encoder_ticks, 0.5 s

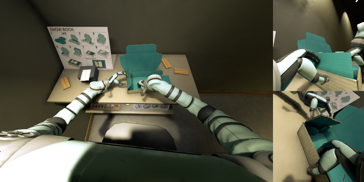R joints 40 22 -53 96 49 -79 53, 439 9 16, -8 -1 -100, 80 59 -7, 45, tips 13 8 104, 17 66 105, 3 65 104. L joints 15 34 -25 84 -54 39 109, 479 130 68, 12 -88 -47, -81 19 -56, 50, tips 13 -8 104, 18 -71 105, 3 -70 104. Torso joints 274. Base. Head 6 56. Camera 107 9 603, 47 5 -88, 10 -100 -1
2503,2300,1443,3146,2611,1150,2647,45,13,8,104,17,66,105,3,65,104,2219,2430,1768,3005,1429,2491,3290,50,13,-8,104,18,-71,105,3,-70,104,274,0,0,2048,2111,2688

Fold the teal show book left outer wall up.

2505,2296,1440,3129,2620,1151,2641,43,13,10,104,17,66,105,3,65,105,2318,2446,1710,2892,1414,2623,3250,50,13,-8,104,18,-71,105,4,-72,106,273,0,0,2048,2111,2688
